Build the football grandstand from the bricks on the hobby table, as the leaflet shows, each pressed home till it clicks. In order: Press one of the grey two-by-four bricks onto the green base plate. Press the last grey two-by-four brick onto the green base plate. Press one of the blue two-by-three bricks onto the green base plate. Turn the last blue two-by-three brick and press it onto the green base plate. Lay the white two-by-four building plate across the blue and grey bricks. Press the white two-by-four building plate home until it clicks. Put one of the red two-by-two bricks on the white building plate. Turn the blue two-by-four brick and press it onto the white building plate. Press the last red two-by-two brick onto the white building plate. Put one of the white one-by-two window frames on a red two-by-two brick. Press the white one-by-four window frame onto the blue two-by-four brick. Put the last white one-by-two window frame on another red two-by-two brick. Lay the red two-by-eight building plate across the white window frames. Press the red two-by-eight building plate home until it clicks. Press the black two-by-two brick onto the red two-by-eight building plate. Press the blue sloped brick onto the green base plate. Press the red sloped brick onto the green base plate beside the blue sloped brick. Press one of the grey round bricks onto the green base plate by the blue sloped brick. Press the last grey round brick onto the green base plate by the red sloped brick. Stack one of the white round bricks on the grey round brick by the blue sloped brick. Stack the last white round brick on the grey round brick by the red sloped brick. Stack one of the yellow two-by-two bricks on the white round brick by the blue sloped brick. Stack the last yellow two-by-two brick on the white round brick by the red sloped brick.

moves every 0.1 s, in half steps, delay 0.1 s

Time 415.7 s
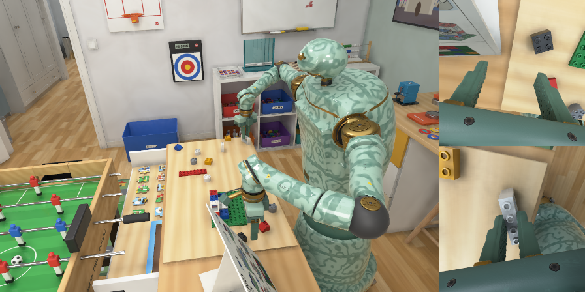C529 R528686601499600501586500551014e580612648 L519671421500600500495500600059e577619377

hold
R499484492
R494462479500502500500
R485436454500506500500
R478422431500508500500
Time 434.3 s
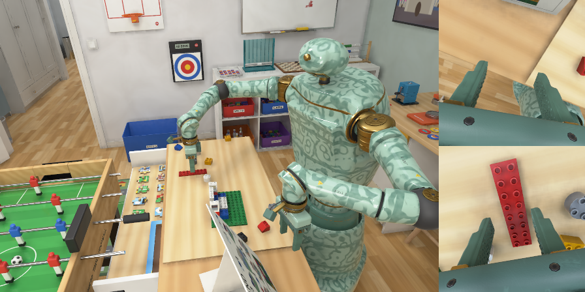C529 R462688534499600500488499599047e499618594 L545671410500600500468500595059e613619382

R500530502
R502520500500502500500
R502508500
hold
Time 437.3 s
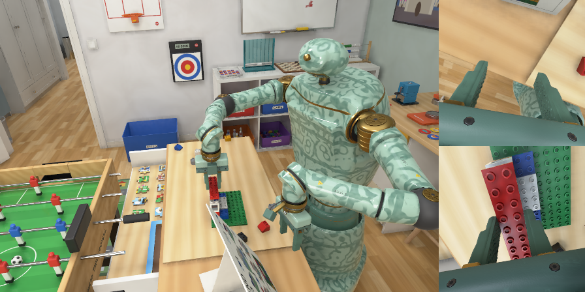C529 R488669472500600501600500507031e501617542 L545671410500600500468500595059e613619382

hold
hold
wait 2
R500498504500502500500
R500500504
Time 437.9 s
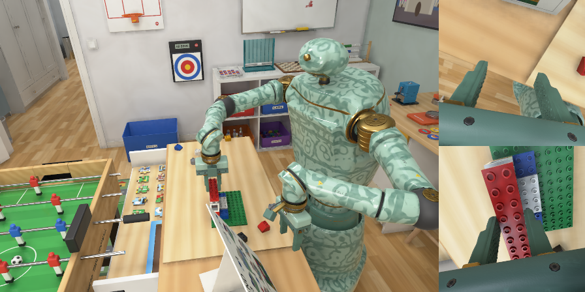C529 R488670471500600501600500508031e501617542 L545671410500600500468500595059e613619382

R500504504500502500500
R500508504
R502508502
R502508500
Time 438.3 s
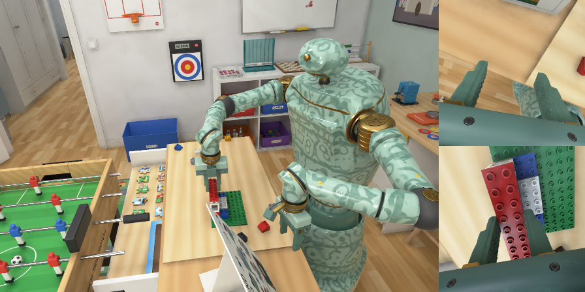C529 R487671472500600501600500506031e501618543 L545671410500600500468500595059e613619382

R502506500
R502508500
hold
hold
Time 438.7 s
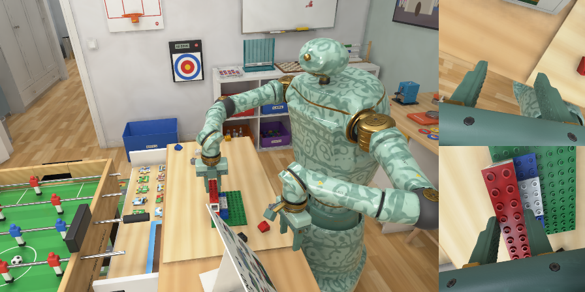C529 R487672472499600501600501506031e501619543 L545671410500600500468500595059e613619382

R500504502
R500502502500500500510
R500502500500500500508
R502498500
R502484500
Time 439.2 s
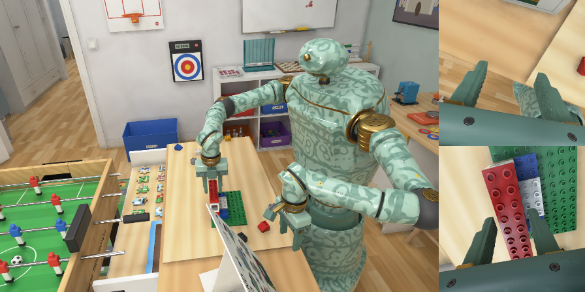C529 R487673472499600501600501506039e501619543 L545671410500600500468500595059e613619382

R502474502
R502480500
R500488500500500502500
hold
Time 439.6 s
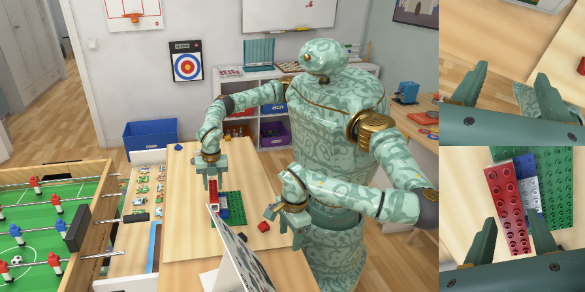C529 R488669472499600501600501506039e501617543 L545671410500600500468500595059e613619382

hold
R502500500500500500461
hold
hold
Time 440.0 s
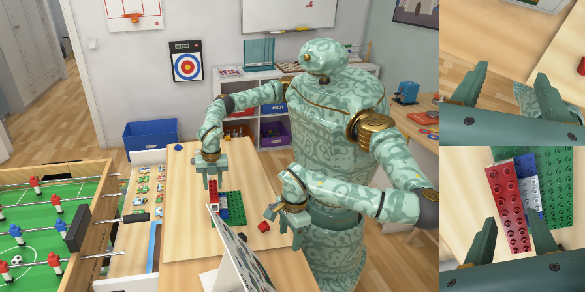C529 R487668472499600501600501506028e501616543 L545671410500600500468500595059e613619382

hold
hold
R500504500
R500510500
R502516502
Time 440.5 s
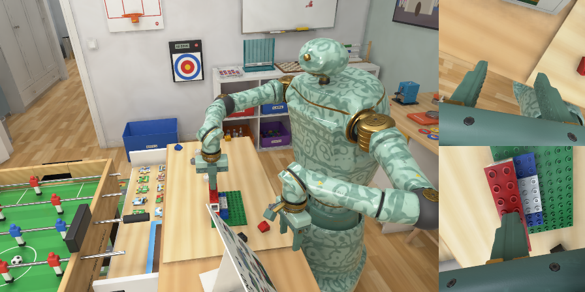C529 R487669472499600501600501506000e501617543 L545671410500600500468500595059e613619382

R502520502
R500528502
R500534502
hold
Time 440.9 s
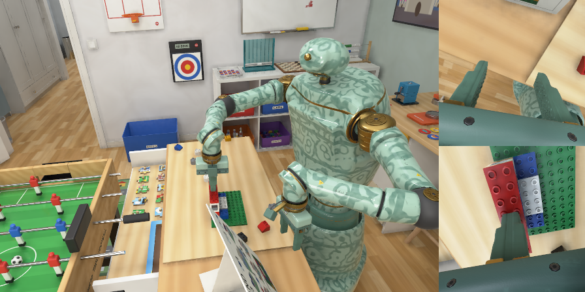C529 R488670472498600500600502506000e501618543 L546671410499600500468500595059e613619382

R500532502
hold
hold
R500516502
R500502502
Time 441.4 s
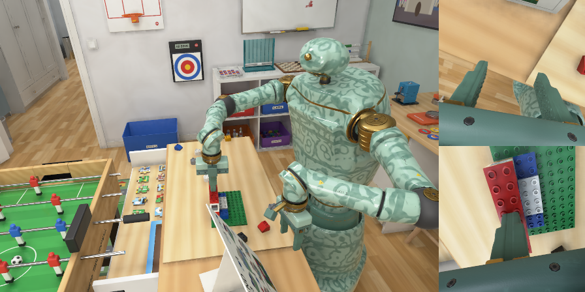C529 R488670472498600500600502506000e501618543 L546671410499600500468500595059e613619382

R499488506
R496478516500496500500 L500498502500500500488
R488480537500490500500 L491498509500498500500
R475492560500484500540 L476498517500494500500
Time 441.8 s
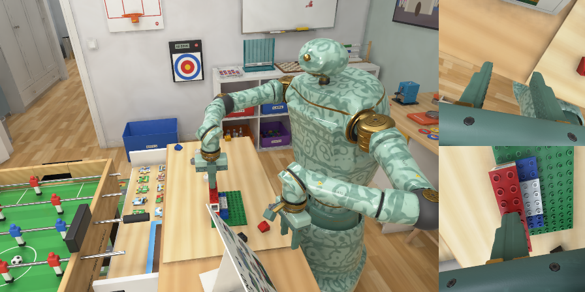C529 R487668474499600501600501509000e500616544 L545671410500600500468500595047e613619382

R464498584500478500540e480502584 L450498532500488500500
R460498602500472500536e481502596 L428500546500484500500
R457500610500470500500 L415508555500480500500
R455500610500470500500 L411520558500478500500
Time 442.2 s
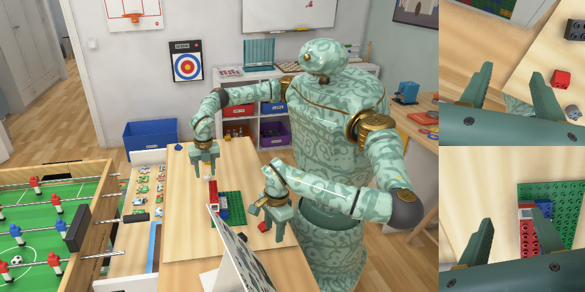C529 R477667497498600500596502529048e495615567 L530672420500600500457500590047e595621386

R455498610500470500500 L413538556500478500500
R457498610502470500500 L422552551500482502500
R457500610502472498500 L443546538500486502500
R457500608502472498500 L467532522500492502500
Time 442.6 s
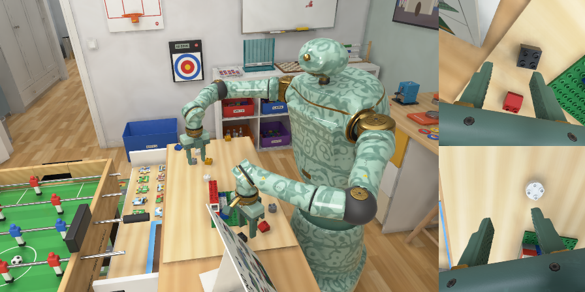C529 R467667521499600500587501550048e496612588 L513681430501600500445500583047e577626395

R457500610502470500500 L487516511500496502500
R457498610500470500500
R457498610500470500500 L500500500
R457500608502470502500
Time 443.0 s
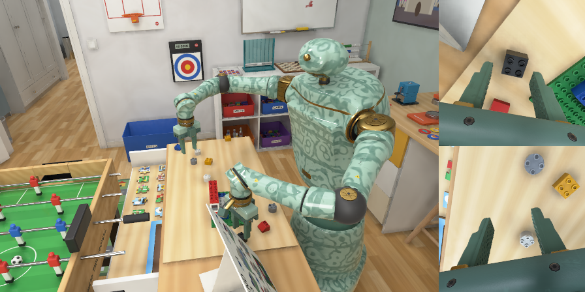C529 R459667543499600500575501566048e500610600 L511684432500600500443500582047e575627396

R457500608502470502500
R457502608502470500500
R455518610502470500500
R455536608502472500500
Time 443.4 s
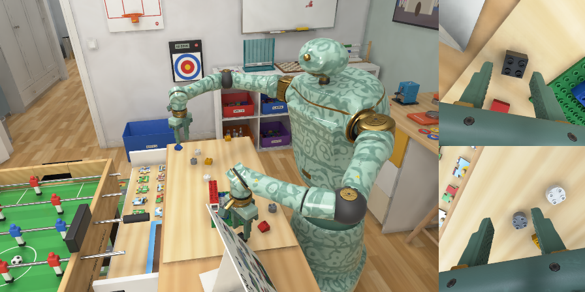C529 R449668567499600500558501582048e505609611 L511684432500600500443500583047e575628396

R460554600500474500500
R464562588500476502500
R475552563502482502500
R485534539502488502500
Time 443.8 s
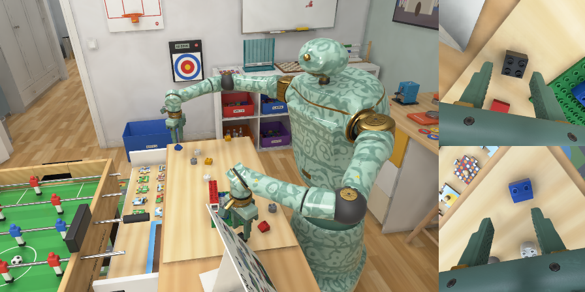C529 R440681589499600500540500592048e507614614 L511684432500600500444500583047e575628396

R494516517
hold
R500500498
hold
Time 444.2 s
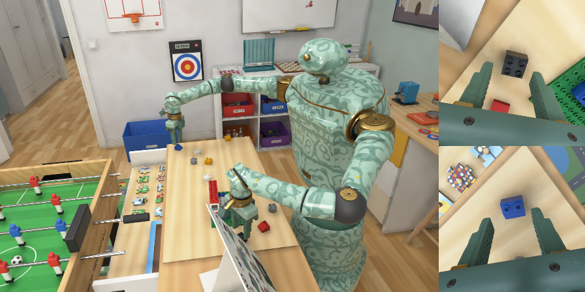C529 R439683591498600500538500593048e507615614 L511684432500600500444500583047e575628396

hold
hold
L500510502500502500500
L497524506500504500500
L497532506
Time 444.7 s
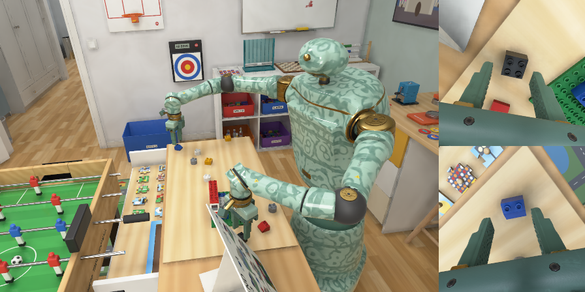C529 R439683591498600500538500593048e507615614 L511685432500600500444500583047e575629397

L500532504
L502522500
L502510500
L500502500
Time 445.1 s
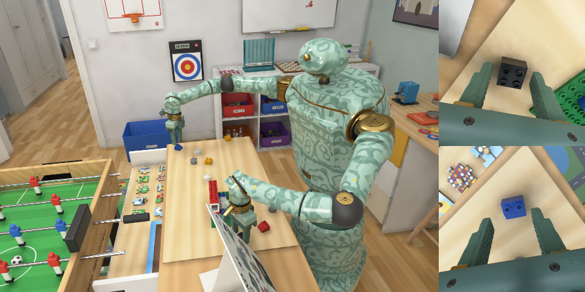C529 R439683591498600500538500593048e507615614 L511691433500600500445500584047e575632398

hold
hold
L502498500498500500460
L502498500498500500460
L500498500500500500460
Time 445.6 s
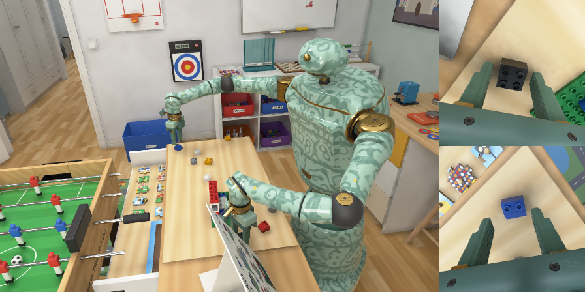C529 R439683591498600500538500593048e507615614 L511691433500600500445500584031e575632398

L500500500
hold
hold
L502482502
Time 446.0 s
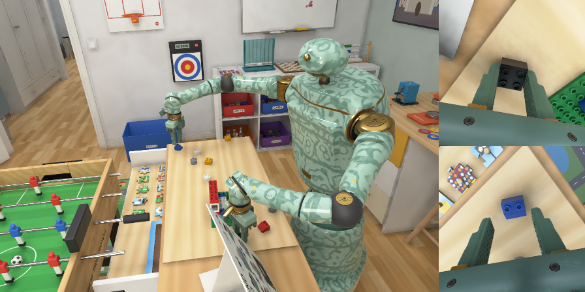C529 R439683591498600500538500593048e507615614 L511692432500600500445500584030e575632398

L499460506500502500500
L492430519500508500500
L479410540500516500500
L464402568500526500500
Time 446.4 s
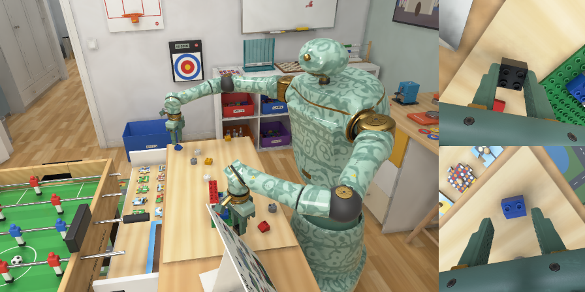C529 R439683591498600500538500593048e507615614 L509680435500600500449500586030e573627398

L451404593500536500500
L443426606500540500500e422464580
L443454608502540500500e427484590
L448478599502538500500e439498590
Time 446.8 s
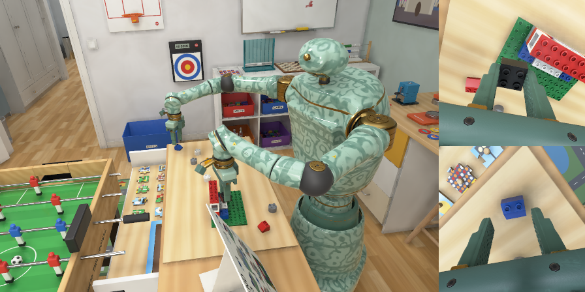C529 R439683591498600500538500593048e507615614 L496662459501600500477500597030e554615416

L457494580500530502500e455504577
L472510551500520502500
L485520526502510502500
L495524509502504502500
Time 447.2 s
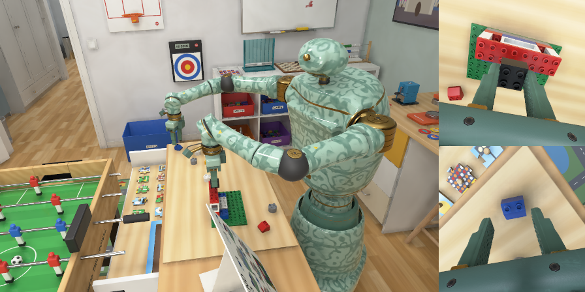C529 R439683591498600500538500593048e507615614 L489663471501600500494500600030e547617428

L500524502
L502516500
hold
hold
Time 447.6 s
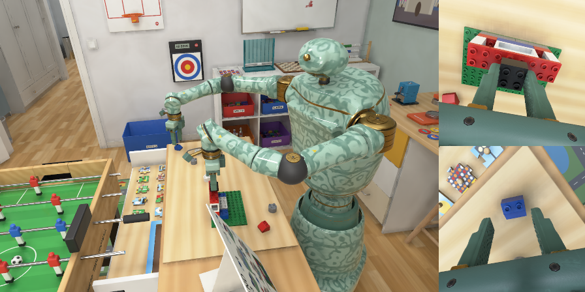C529 R439683591498600500538500593048e507615614 L489666472500600500494500600030e547620428

hold
L498500502
L498500504
L498504504
L498508502
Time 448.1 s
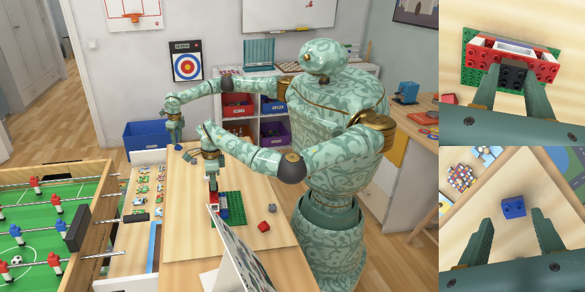C529 R439683591498600500538500593048e507615614 L489667472500600500494500600030e547620429

L500508500
L500508500
L500510500
L502514500
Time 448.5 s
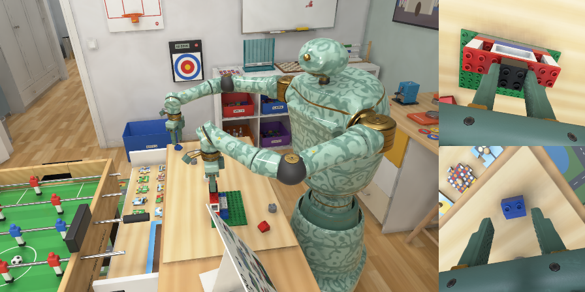C529 R439683591498600500538500593048e507615614 L488668472500600500494500600030e547621429

L500520500
L500522500
hold
hold
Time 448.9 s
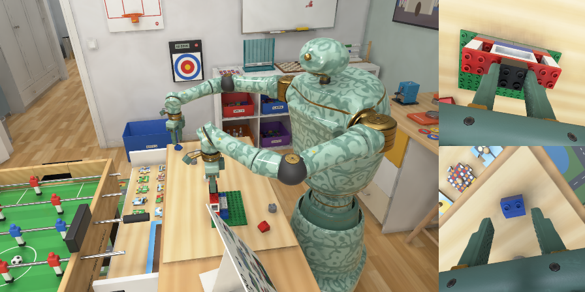C529 R439683591498600500538500593048e507615614 L488669472499600500494500600030e547622430

L500512500
L502504500500500498510
L502502500500500500508
R502500500 L500494500
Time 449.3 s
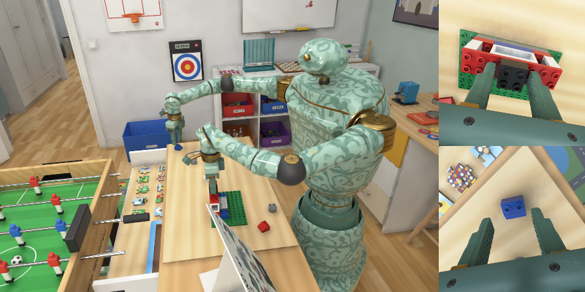C529 R439683591498600500538500593048e507615614 L488670472500600500494500600040e547622429

R504508502 L502478500500500500500
R504522504 L502466498
R502532504500502498500 L507468489
R502534502 L519476476
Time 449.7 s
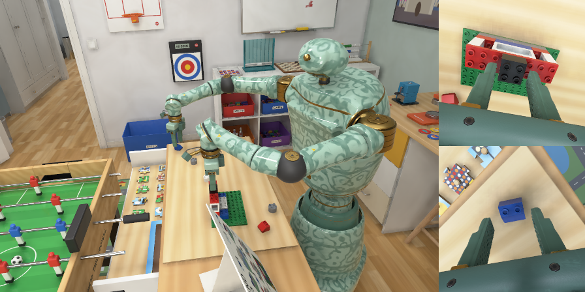C529 R439688592499600500538500592048e507617614 L489664471500600500494500600038e547618428

R502522500 L536486454
R502508500500500502460 L550496433500500500521
R502502500500500502460 L560500420
R502500500500500500460 L564500413e564510419
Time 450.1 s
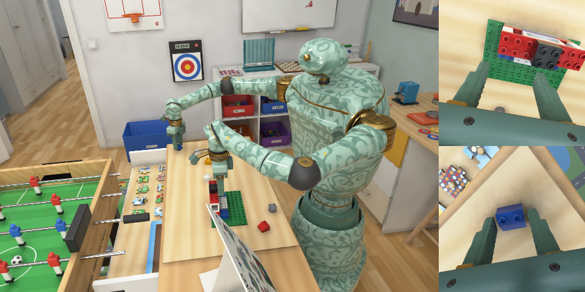C529 R440691592499600501538500592030e507619613 L499663458499600500494500600059e556617413

L567502411e569512423
L567506411
L562522417
L553536426
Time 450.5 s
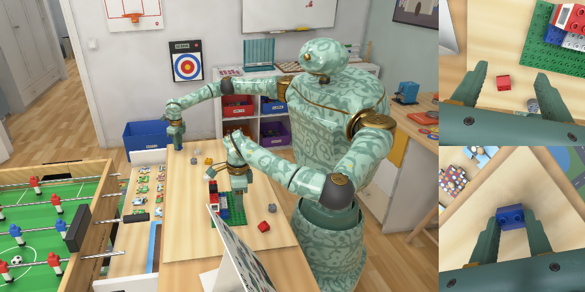C529 R440691592499600501538500592030e507619613 L511664441499600500494500600059e568619401

L541538444
L526530467
L512516485
hold
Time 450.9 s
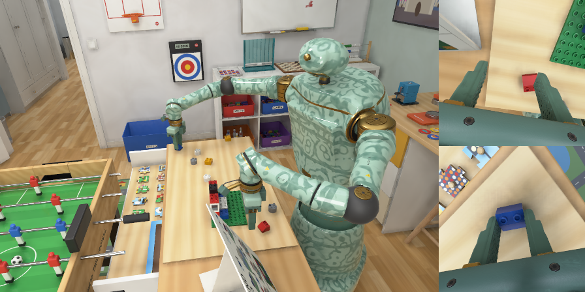C529 R440691592499600501538500592030e507619613 L519671431500600500495500600059e581624393

hold
hold
R505482493
R512462481500498500500
R529444459500494500500
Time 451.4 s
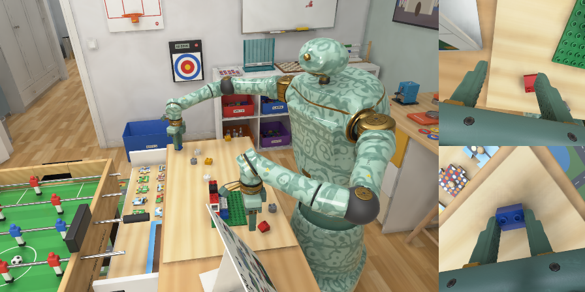C529 R440689591499600500538500592030e508617614 L519671431500600500494500600059e581624393

R544440437500492500500
R556458418500490500500
R564482403500488498500
R568494397500488498500
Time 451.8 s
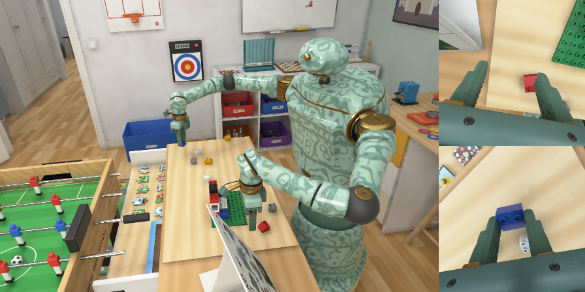C529 R450679575498600501532500595030e509613616 L519671431500600500494500600059e581624393

R568498397500488498500
R568500397498488498500
R566500397498488500500
R566500397500488500500
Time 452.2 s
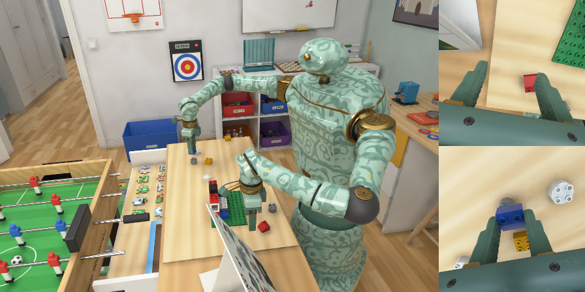C529 R465678553499600501523500597030e505613610 L519671431500600500494500600059e580624393

R568500397500488498500
R568500399498488498500
R568498399498488500500
R566498399500488500500e475514423
